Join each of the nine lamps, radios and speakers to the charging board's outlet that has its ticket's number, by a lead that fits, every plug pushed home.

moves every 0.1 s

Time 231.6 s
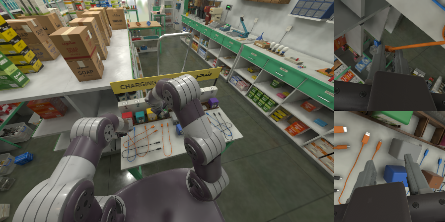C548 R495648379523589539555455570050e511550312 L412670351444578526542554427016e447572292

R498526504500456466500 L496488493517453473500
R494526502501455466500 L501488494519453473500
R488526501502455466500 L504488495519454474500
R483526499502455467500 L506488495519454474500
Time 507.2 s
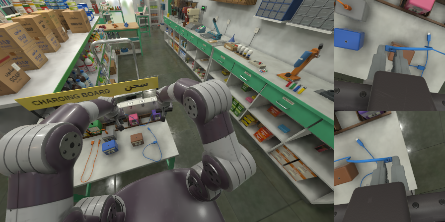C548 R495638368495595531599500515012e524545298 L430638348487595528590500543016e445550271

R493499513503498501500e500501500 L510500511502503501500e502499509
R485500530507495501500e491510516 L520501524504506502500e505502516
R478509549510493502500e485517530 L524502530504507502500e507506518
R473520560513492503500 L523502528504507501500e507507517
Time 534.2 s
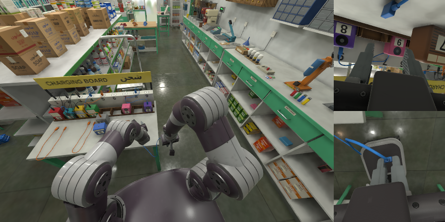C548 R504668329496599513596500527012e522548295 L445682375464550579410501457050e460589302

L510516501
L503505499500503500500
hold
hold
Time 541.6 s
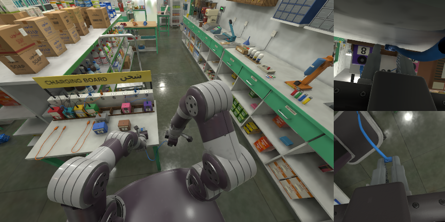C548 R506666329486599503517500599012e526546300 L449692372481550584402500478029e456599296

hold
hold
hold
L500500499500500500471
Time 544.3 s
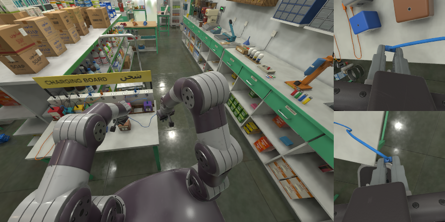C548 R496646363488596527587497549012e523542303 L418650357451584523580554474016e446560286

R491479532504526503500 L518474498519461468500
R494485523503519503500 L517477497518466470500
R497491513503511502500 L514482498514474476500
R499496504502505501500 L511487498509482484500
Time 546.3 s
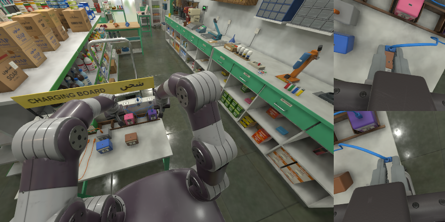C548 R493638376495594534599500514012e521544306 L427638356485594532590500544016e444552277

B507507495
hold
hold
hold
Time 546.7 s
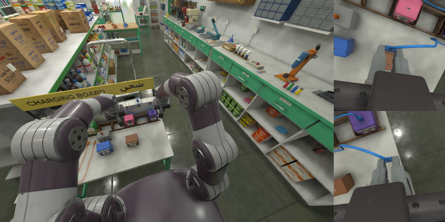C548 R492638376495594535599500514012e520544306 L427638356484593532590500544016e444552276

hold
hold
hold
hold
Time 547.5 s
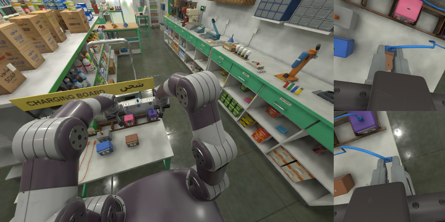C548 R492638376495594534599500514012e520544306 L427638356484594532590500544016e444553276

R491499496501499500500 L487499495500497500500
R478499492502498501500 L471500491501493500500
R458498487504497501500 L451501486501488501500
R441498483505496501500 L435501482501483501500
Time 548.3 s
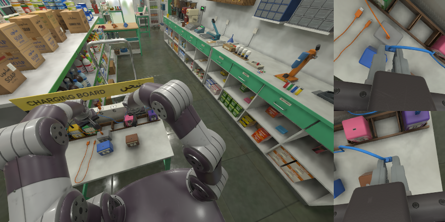C548 R451638368490589544597499524012e502550303 L388639346474593527570499571016e432554276

R433513523505495503500 L487498496
R446528536504496503500
R466543538
R483551531
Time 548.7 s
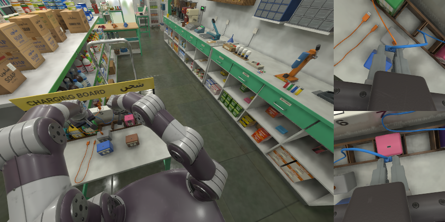C548 R429646378486587547596500528012e485570313 L385639345472592526567500574016e431554276

R495544517
R500532506502499501500
R502517500
R502506499 L501499499
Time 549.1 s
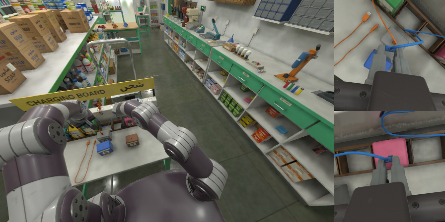C548 R426664384485586549596500529012e482581317 L385639345472593526568500574016e431554275

hold
hold
hold
hold
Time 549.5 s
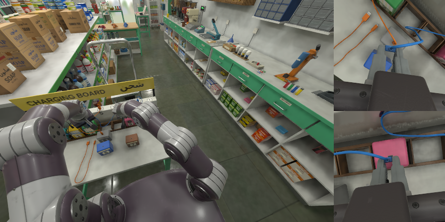C548 R426664384485586549596500529012e482581317 L385639345472593525568500574016e431554276

R502498500 L502498499
R503498500 L503498499
hold
hold
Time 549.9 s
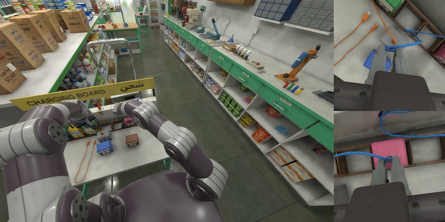C548 R427664385485586549596500529012e482581317 L385639345472593525568500574016e431554275

hold
hold
hold
hold
R501501500
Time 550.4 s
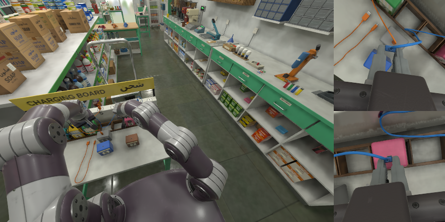C548 R427664385485586549596500529012e482581317 L385639345472593525568500574016e431554275

R501503500
R501504500
R500504500
R500504500
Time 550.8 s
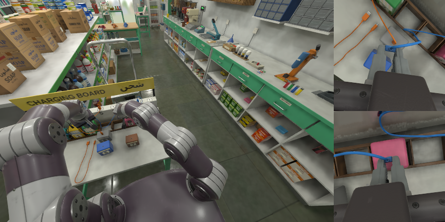C548 R426666385485586549596500529012e481583317 L385639345472593525568500574016e431554275

R500504500
R501504500
R501504500
R501504500
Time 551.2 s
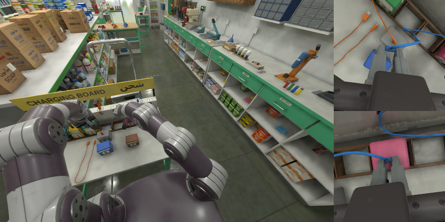C548 R426669385485586549596500529012e481584318 L385639345472593525568500574016e431554275

R501504499
R501507499
R501509499
R502510499
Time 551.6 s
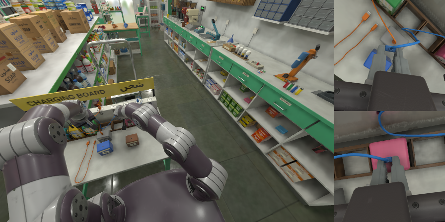C548 R426669386485585550596500529012e480585319 L385639345472593526568500574016e431554276

R502510499
hold
hold
R502505498
R501504498
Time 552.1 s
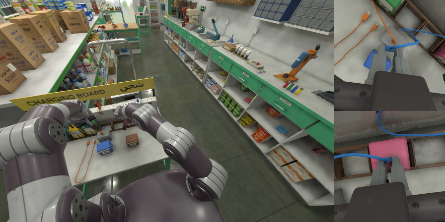C548 R426670386485585550596500529012e480586319 L385639345472593526568500574016e431554276

R501503498
hold
hold
R501501498499500500515
R502499498
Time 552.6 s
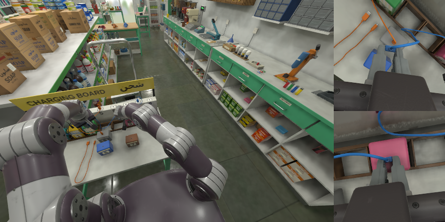C548 R426670386485586550596500529012e480586318 L385639345472593526568500574016e431554276

hold
R502495497
R504487491
R507477484
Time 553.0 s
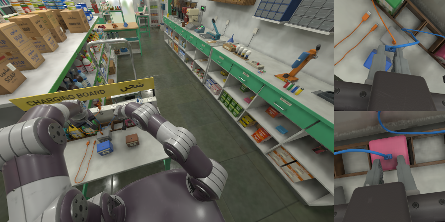C548 R426669384485586549596500529027e481583317 L385639345472593525568500574016e431554275

R516469479499501500500 L503499500
R527464478498502499500 L507499501500501500500
R544465484497503499500 L520498504500505500500
R559470491495504499500 L534498508500509500500
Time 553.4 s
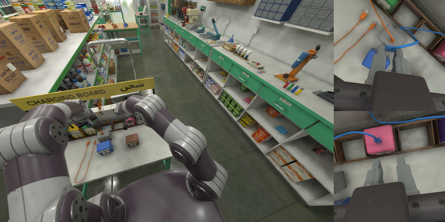C548 R438654376486587548596500527027e490566311 L389639346473593526570500572016e433553276

R569476497494505498500 L547497512500512500500
R572479500494506498500 L554497514499513499500
R573480501493506498500 L557497515499514498500
R573480501493506498500 L557498515500515498500
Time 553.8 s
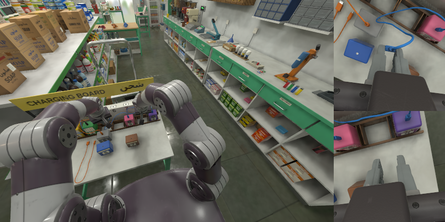C548 R463646375490590542598501521027e507551308 L407638351477593529580501560016e439552275

R567482500494505498500 L550498513500513499500
R559484500495504498500 L540498510500511499500
R541488500496503498500 L525499506500507499500
R523493500498503498500 L512499502500503499500
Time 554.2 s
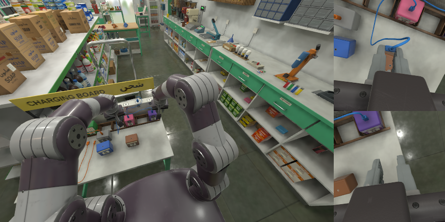C548 R490639376494593535599501515027e519544305 L426638356484593532590501544016e443552277

R510497500 L503499500500501499500
R503498499
R501498499500500500500
hold
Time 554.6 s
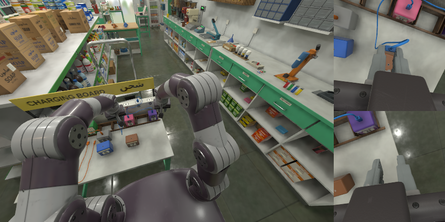C548 R493638376495594534599500513027e521544305 L427638356485594532590500543016e444552277

hold
hold
hold
R499500499
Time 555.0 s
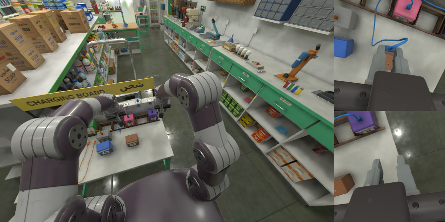C548 R493638376495594534599500513027e521544305 L427638356485593532590500543016e444552277

L499500499
hold
hold
hold
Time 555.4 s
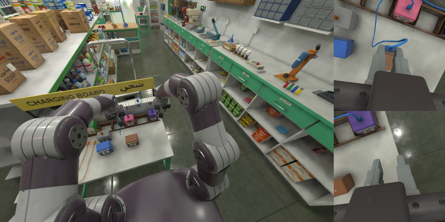C548 R493638376495594534599500513027e521544305 L427638356485593532590500543016e443552277

hold
B500498500
B500489500
B501474500
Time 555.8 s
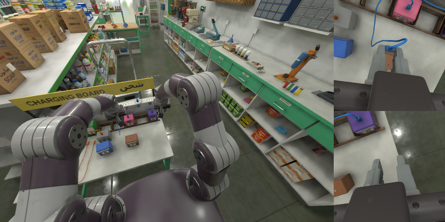C548 R493638376496594535599500513027e522544306 L428638357485594532590499543016e445552277

R504500500 B501462500
B501459500
B501467500
B500481500
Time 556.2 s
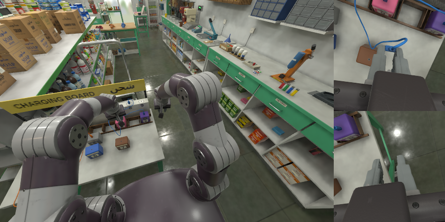C548 R492638376495594534599501513027e520544305 L427638356484593532590501543016e443552277

hold
hold
hold
hold
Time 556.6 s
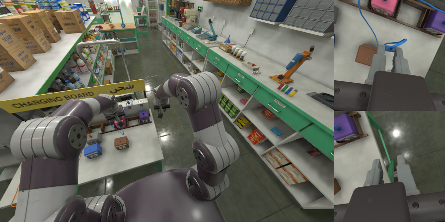C548 R493638376495594535599500513027e522544306 L427638357485593532590499543016e445552277

hold
hold
hold
hold
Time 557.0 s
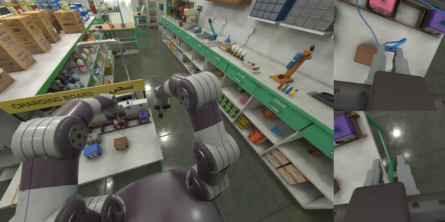C548 R492638376495594534599500513027e520544305 L427638356485593532590500543016e443552277

hold
hold
hold
R503499500500501500500 L503499500
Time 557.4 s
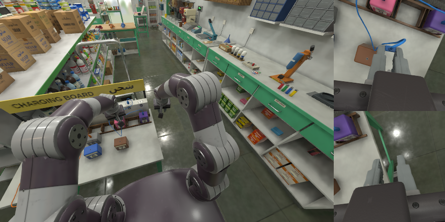C548 R492638376495594534599500513027e520544305 L427638356485593532590500543016e443552277

R517500505500505500500 L513499503502501501500
R533501510501508500500 L528499508503503501500
R541502512501510500500 L549498516505505502500
R539501512501510500500 L564498525507507502500
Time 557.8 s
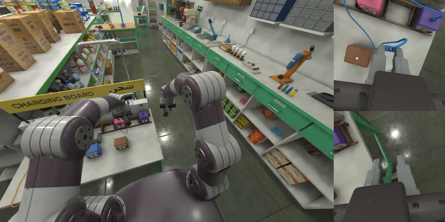C548 R504639380498594535600500503027e525544307 L439638361484592536592500540016e448553278

R525500508501507499500 L567498541508508502500
R510500502500503499500 L560498556508508502500
L538499567507506501500
L517499572505504500500
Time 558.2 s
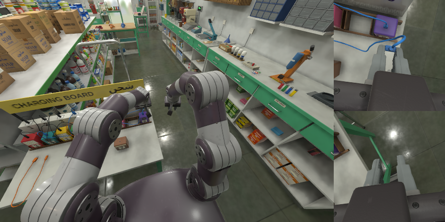C548 R510639382501594535600500497027e526544308 L461638379484588545595501531016e457562293

L497501571504502500500
R499498499 L485505566
L483515552
Re500502501 L487523536e495545532
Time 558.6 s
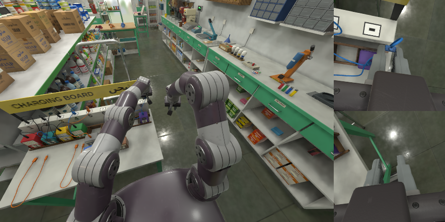C548 R510639382501594535600500497027e526544307 L459641410485587547596500529016e458583314

L492525519e497528518
Re499500503 L495521506e498513508
L493512499
L489504495
